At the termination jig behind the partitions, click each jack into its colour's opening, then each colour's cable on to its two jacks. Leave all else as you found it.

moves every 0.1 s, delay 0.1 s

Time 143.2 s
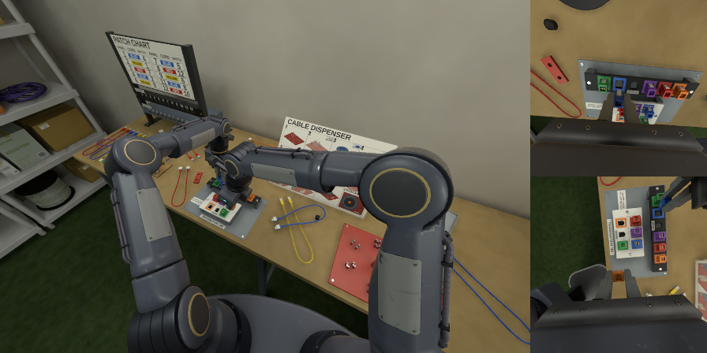C547 R470635342476596513546500589020e544550291 L452655387492598482589499455016e425575328

L501509499
L501505499e497506502
hold
hold
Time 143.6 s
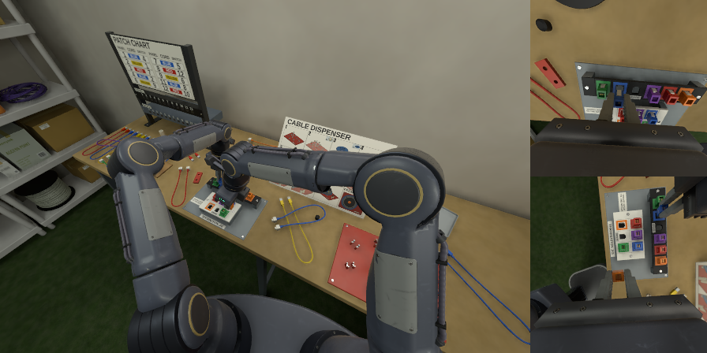C547 R469635342476596513546500589020e543551291 L451659387491598482589500455016e425578329

hold
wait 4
R502499498 L502499498
hold
hold
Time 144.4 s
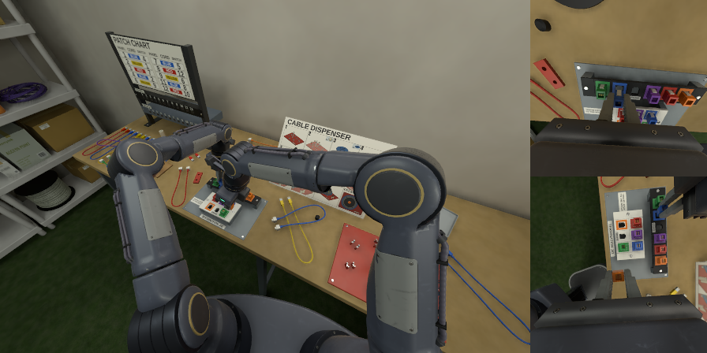C547 R469635342476596513546500589020e543551291 L452659387491598482589500455016e425578329

hold
L501500499
L501502500
L501505500
L501507499
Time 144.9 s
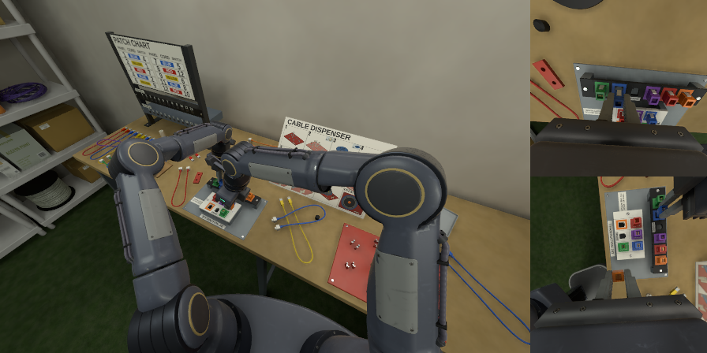C547 R469635342476596513546500589020e543551291 L452660387491598482589500455016e425578330

L500508499
L500509498
L500509498
L500510499500501500500
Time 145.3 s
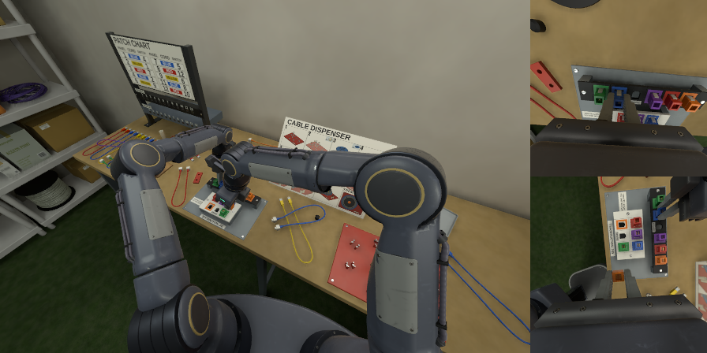C547 R469635342476596513546500589020e543551291 L452663388491598483589500455016e425580331

L500510499
hold
hold
L500504499
L500501499501500500510
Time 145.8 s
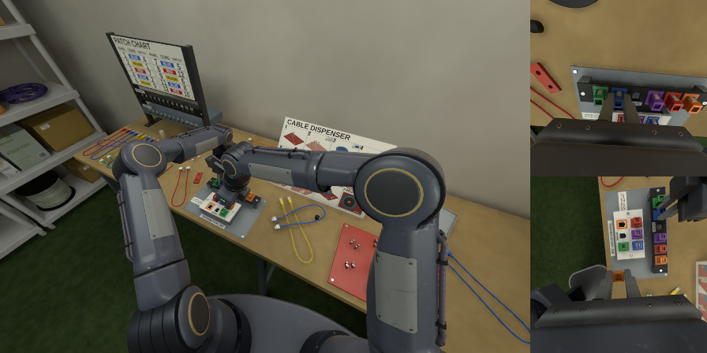C547 R469635342476596513546500589020e543551292 L452664388491598482589500454016e425580332

L500500499501500500508
hold
hold
R500499499
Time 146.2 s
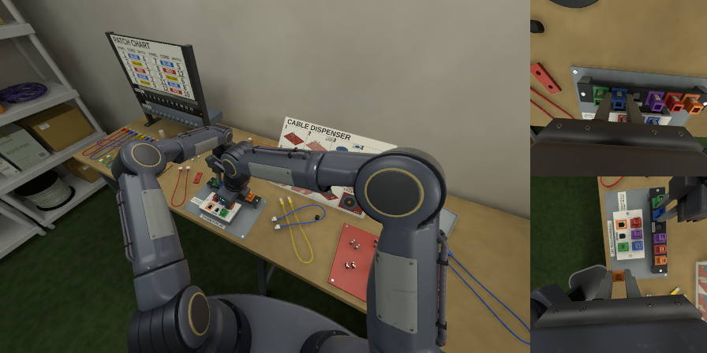C547 R469635342476596513546500589020e543551291 L452664387491598483589500454026e425580331

R495502502 L501494499
R489507507 L501489499
R478513515 L500482499
R468519522 L497476499
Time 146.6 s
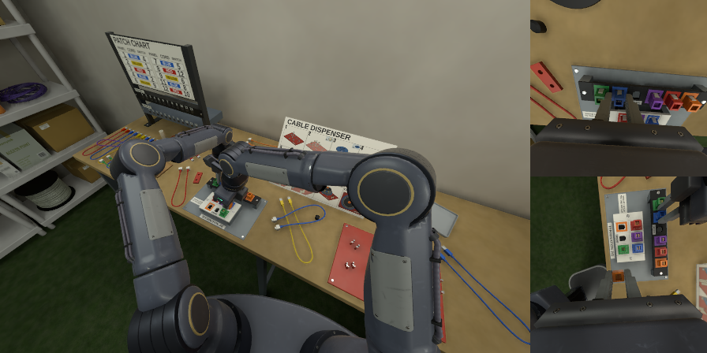C547 R467636344476596512546500589020e540553293 L452662387491598483589500454024e425579330

R462523527 L487473498
R462524528 L476474498
R465524525 L462477498
R472522519 L452479498e480497487
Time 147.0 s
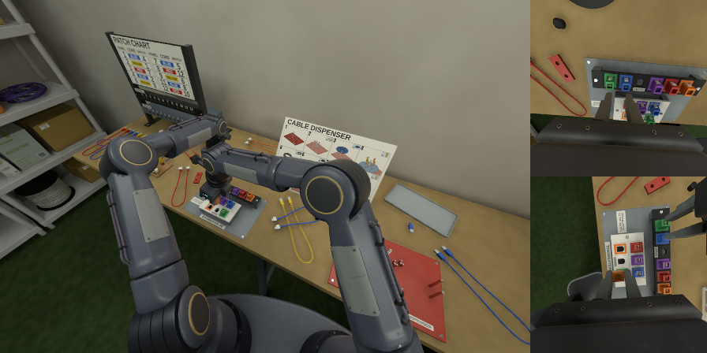C547 R452645354476596512546500589020e525567301 L446652387491598483589500454024e423574326

R484518511 L448481497
R493515505 L448481497
R499513501 L446480497
R501512499 L448481497
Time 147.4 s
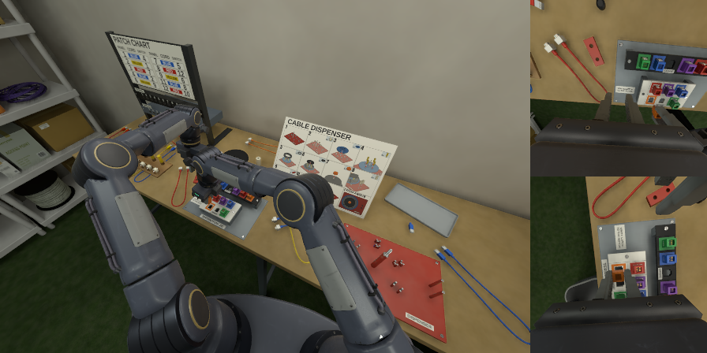C547 R443654360476596512546500589020e517578305 L425643386491598483589500454024e415572320

R501509499 L452483497
R501506499 L460486498
L473490498
L487494499
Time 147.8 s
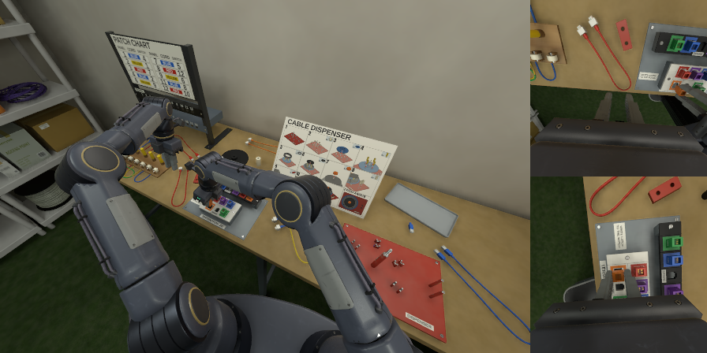C547 R443658360476596513546500589020e516580305 L404636386491598483589500454024e411572317

L497497499
L500499499500500500500
hold
hold
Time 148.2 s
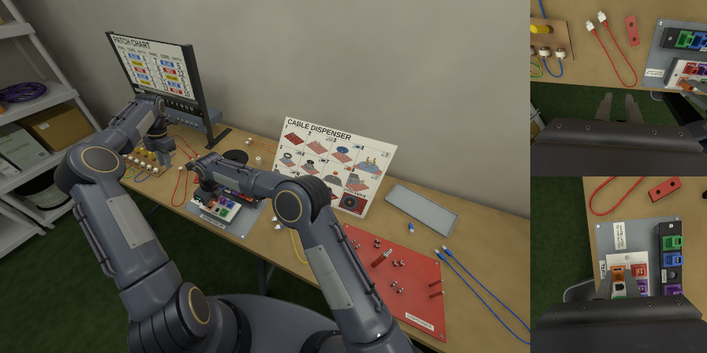C547 R443659361476596513546500589020e516580305 L401635386491598483589500454024e411572317

hold
R500500498
R499502498
R499505498
R500507498
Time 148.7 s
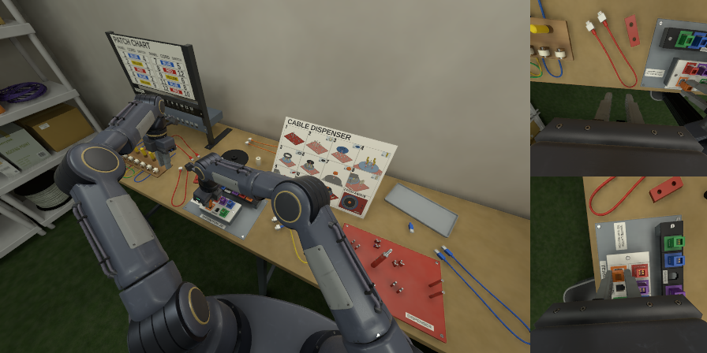C547 R443659360476596513546500589020e516580305 L401635386491598483589500454024e411572317

R500508498
R501509498
R500511499
R500514499
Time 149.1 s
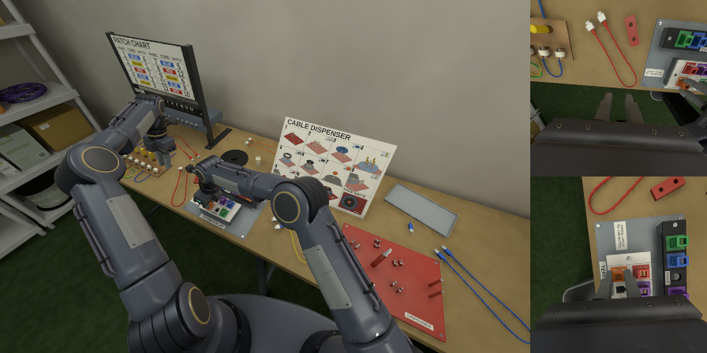C547 R442661361475596513546500589020e515581306 L400635386491598483589500454024e410572318

R499514498
hold
hold
R500504498
R500501498499500501510
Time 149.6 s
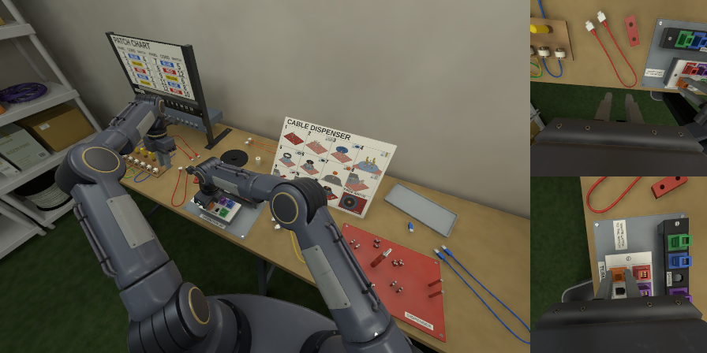C547 R442663361476596513546499589020e515582306 L400635386491598483589500454024e410573318

R500501498499500501508
L501498498
R501500498500500500500
R502497499 L502498498500500500516
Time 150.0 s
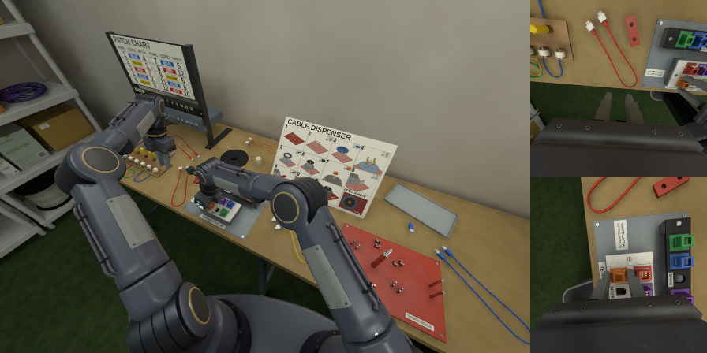C547 R442663360475596512546500589028e516582306 L401635386491598483589500454024e411572317

R501494499 L508498496500501499500
R501490499 L518498494501503496500
R502482498 L532498490502506493500e494491488
R505476498 L545497486503509490500
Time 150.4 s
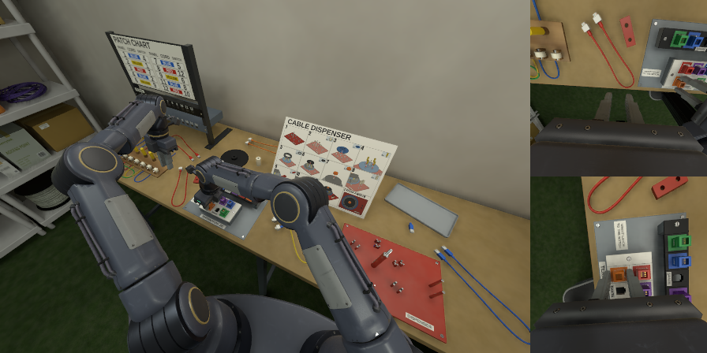C547 R443662360475596513546500589028e516581306 L404635385494598483588498453024e411571316

R514475496499502501500 L553497484504511489500
R527479495499503501500 L557497483505511488500
R541484494498504502500 L558497483505511488500
R550489492497505502500 L557497483505511488500e497492487
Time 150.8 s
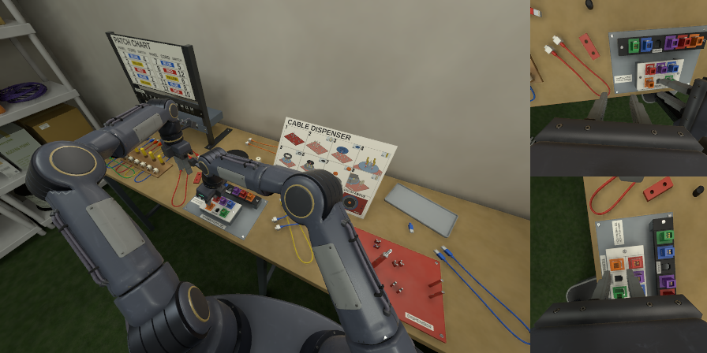C547 R449652359475596512548501588028e522573304 L426635379507599489579488439040e409564308

R555491491497506502500 L558497483506511488500e497494489
R557491490497506502500 L558497482507511488500
R557490490497506503500 L558496482507511488500
R555490491497506502500 L557496483508511488500
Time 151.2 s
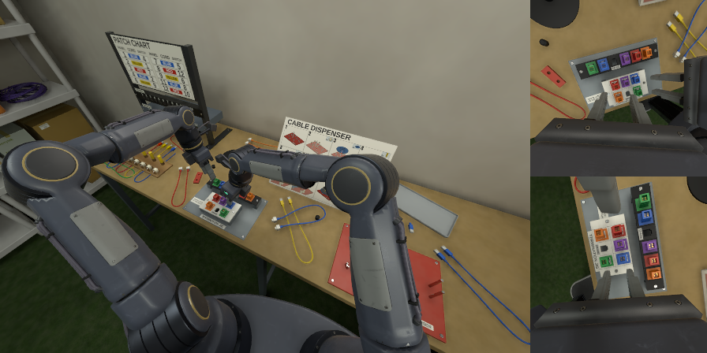C547 R471648356473596511555506583028e541561302 L450634372522597496565482426040e409560303

R556491491496506502500 L556497484508511489500
R556491491496505502500 L549496486507509490500
R556491491497505502500 L536497489505506493500e499502502
R557491491497506502500 L523498492504504495500
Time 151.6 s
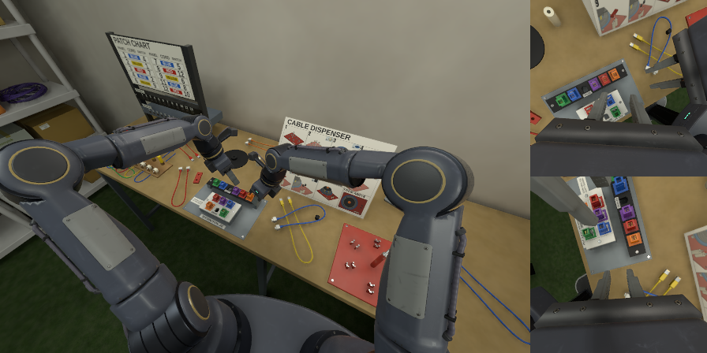C547 R494644353470595509561513578028e560554296 L472633366537593502550482415040e409558302

R555491491496506502500 L511499496
R555491491496506502500
R556491491497506502500
R556491491497506501500
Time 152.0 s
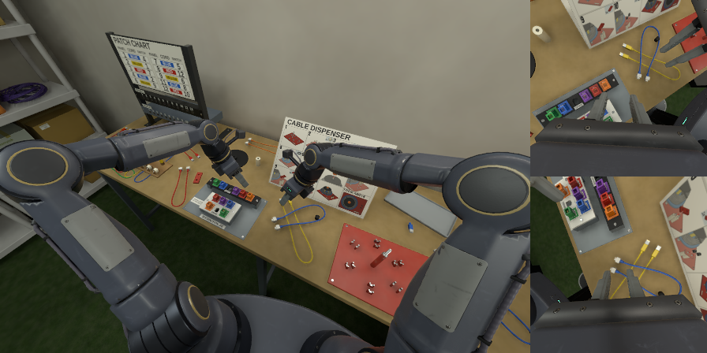C547 R518641350467594507568518571028e575550286 L479632364541591503546483413040e409558302

R556491490496505501500
R555491491496505502500
R554491491497506502500
R556491491497506502500 L500499499
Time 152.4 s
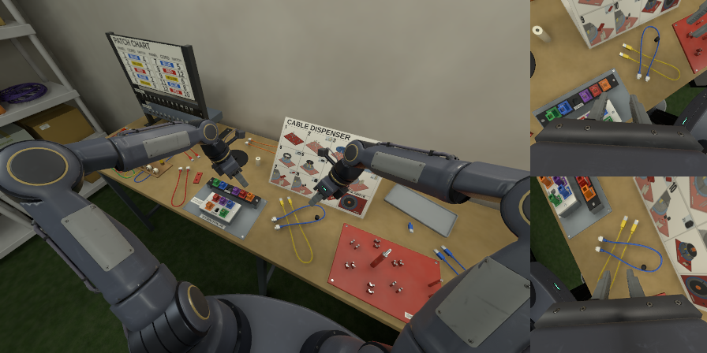C547 R542637346465594505573524565028e586548277 L479632365541591503546482413040e409559302

R555491491496506502500
R553491492496505501500
R543493493497504501500
R531495495498503501500
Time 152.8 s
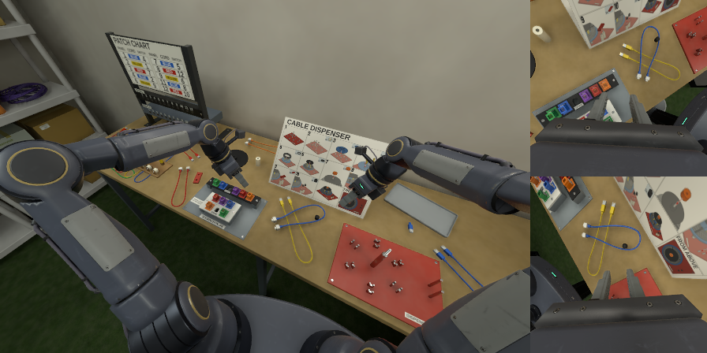C547 R565633343463593503577529557028e592548269 L478632365541591503546482413040e409559302

R516497497
hold
hold
hold
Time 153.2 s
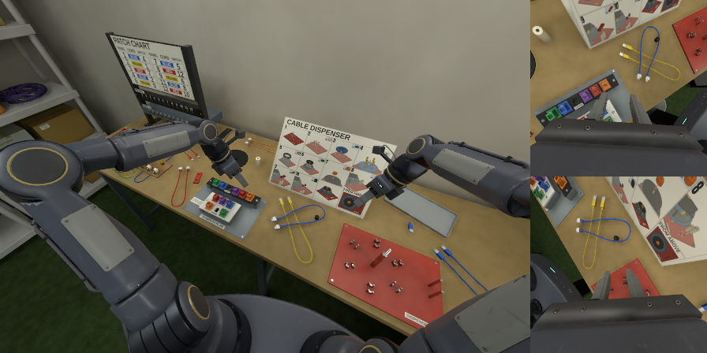C547 R574632342462592502578531554028e594549268 L478632365541591503546482413040e409559302

hold
hold
R499500499
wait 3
L500499499
Re501504500 Le500503500
R500499499e501507498 L500498499e501506499
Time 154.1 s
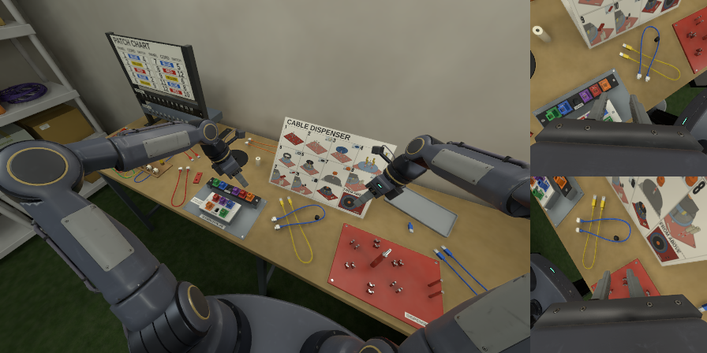C547 R574632342462593502578531554028e594549268 L478632365541591503546482413040e409559302

R500498499e499510497 Le502508497
Re498512497 Le502510497
Re497514497 Le502512497
Re497515497 Le503514496
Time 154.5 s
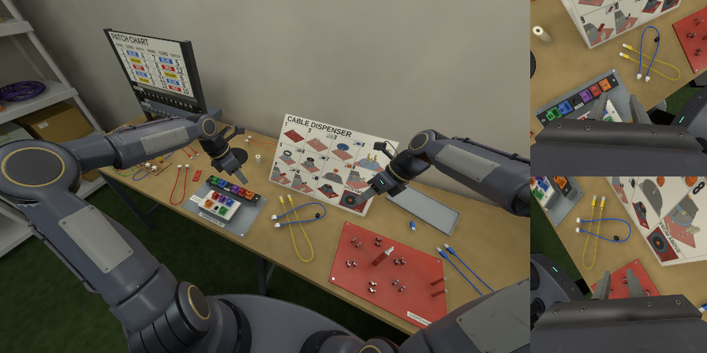C547 R574628342462593502578530554028e594548267 L478628365541591503546483413040e409557301

Re497517496 Le503515496
Re497518497 Le503516496
Re497518497 Le503516497
Re498518498 Le503516497
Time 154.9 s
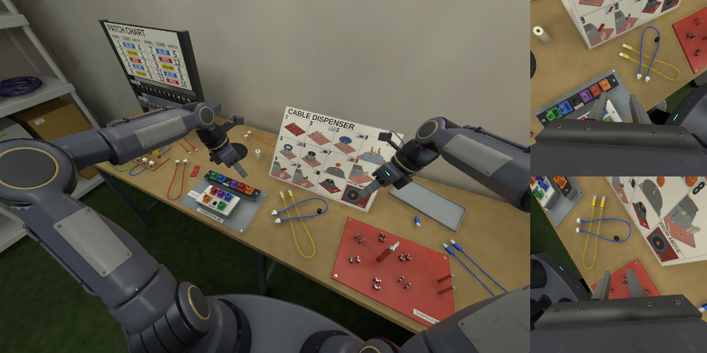C547 R573619342462593502578530554028e592546265 L478619365541591503546483413040e410555298

Re498517498 Le503515498
R500500499e498516499 L500500499e503515498
Re499514500 Le502513499
Re499511500 Le502510500
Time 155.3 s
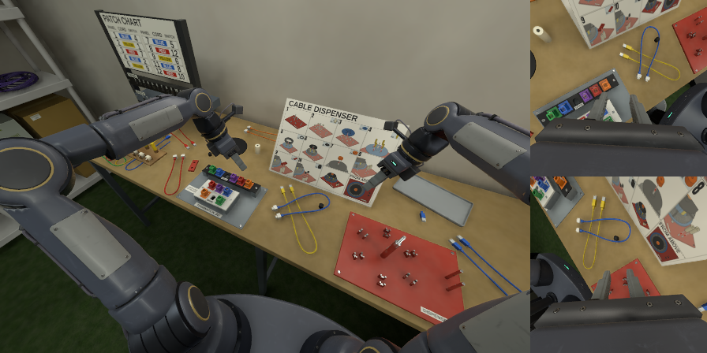C547 R574611342462593502578530554028e591545263 L478611365541591503546483413040e412553297

R500500499 L500500499
Re500505501 Le501505501
hold
hold
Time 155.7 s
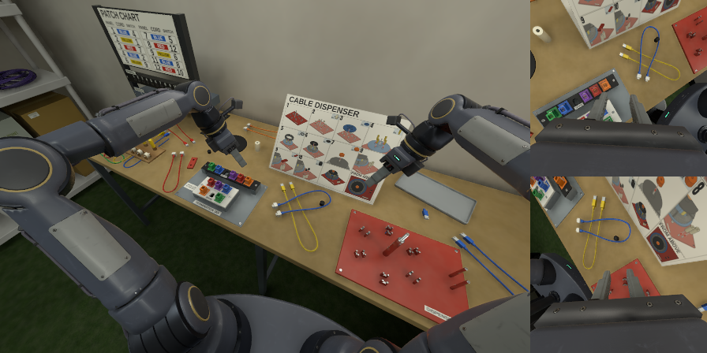C547 R574608342462593502578530554028e591545263 L478608365541591503546483413040e412552297

hold
hold
R495502499498504501500 L500500499503503497500
R488504499495509502500 L501499500506506494500
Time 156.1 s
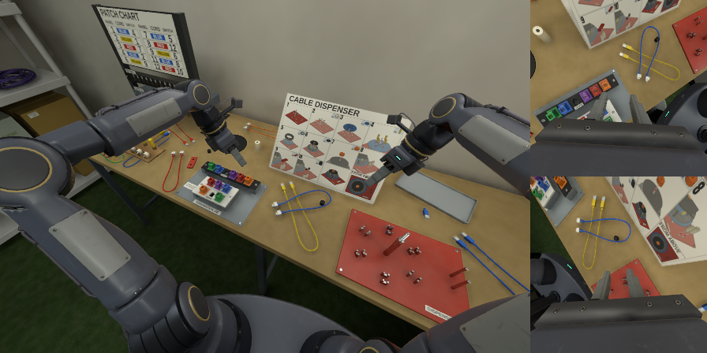C547 R574607342462593502578530554028e591545263 L478607365541591503546483413040e412552296

R477507499490516505500 L502498500511511490500
R469510499487523507500 L504498500515514486500
R465512499484527507500 L503498501515512487500
R462512498481528507500 L502497500513509490500
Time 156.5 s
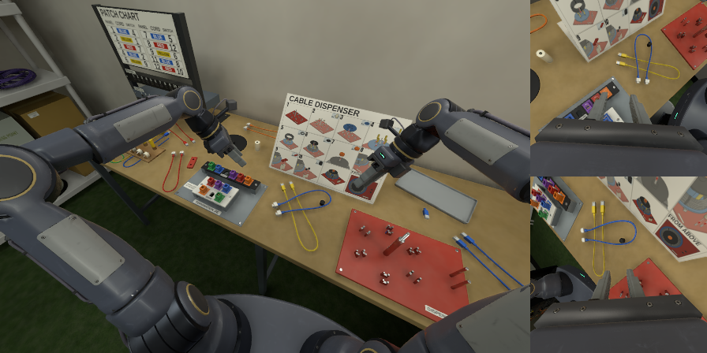C547 R565611342457590499586542530028e590545265 L480607365554583510531491405040e407554292

R461513498480528507500 L501498500508505495500
R462513498480527506500 L500499499502502498500
R463512499479526506500
R462512499477527506500 L500500499500500500500
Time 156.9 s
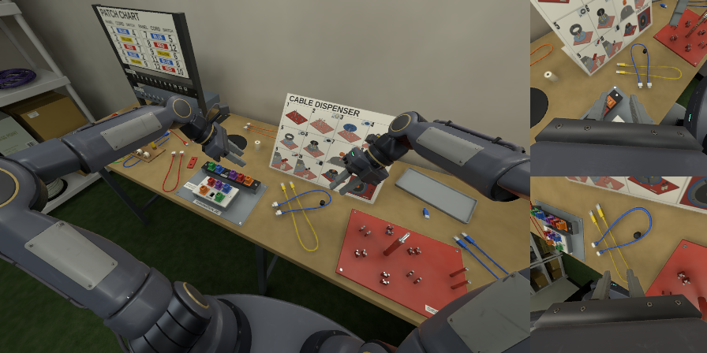C547 R548616342447585494584551481028e587546270 L480607366563577514522500402040e403556290

R462512498476526506500
R462512498476525505500
R462513499475525504500
R462512499475524504500
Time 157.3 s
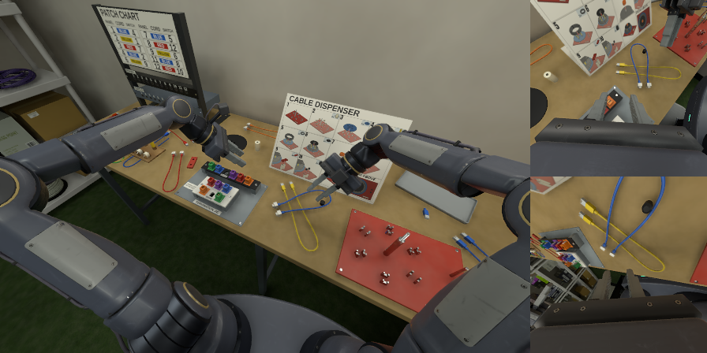C547 R532622342437577488564542435028e583548277 L480607366563577514522500402040e403556290

R462512499475523503500
R465512499475520503500
R472516498479516502500
R481519499486512501500 L501499499
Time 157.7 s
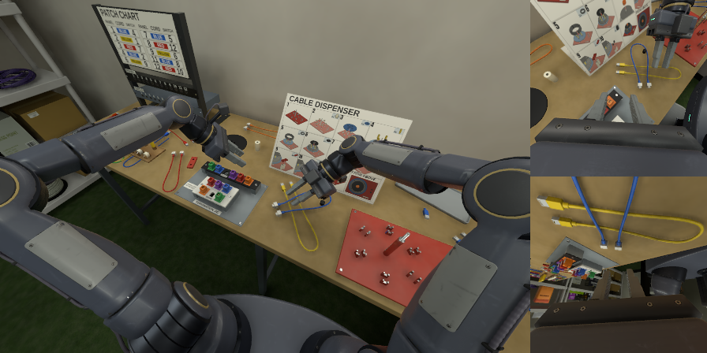C547 R516627341429568482535513407028e578551286 L480607366563577514522500402040e404556290

R490521499492506501500
R496523499
R500519499500501500500
R501513498
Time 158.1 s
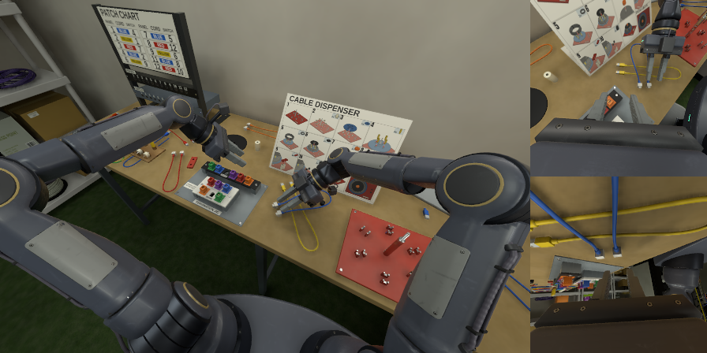C547 R510637341426564481525500403028e576555292 L480607366563577514522500402040e404556290

R501506499
hold
hold
hold
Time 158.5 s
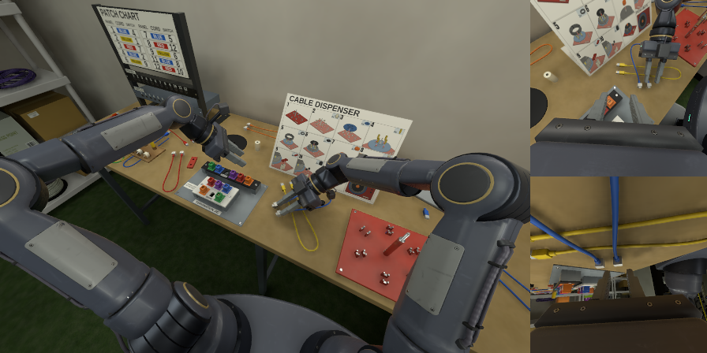C547 R510640341426565481524500403028e576556293 L480607366563577514522500402040e404556290

hold
hold
R501499499
hold
R501499499
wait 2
R501501498500498500500
R501503498500497501500
R501508498500496501500
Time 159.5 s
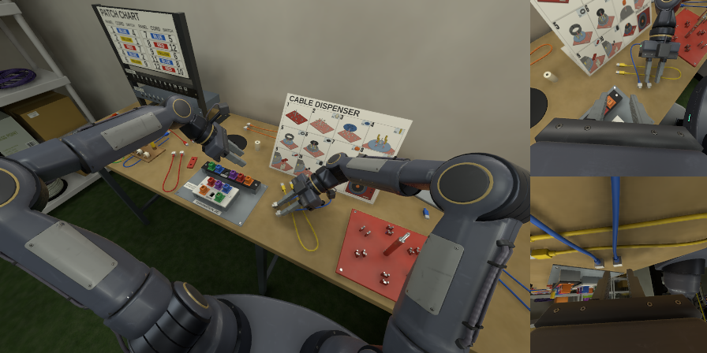C547 R510641341426564480526500403028e576556293 L480607366563577514522500402040e404556290

R501511498500495500500
R501512498
R501510499
R501506499
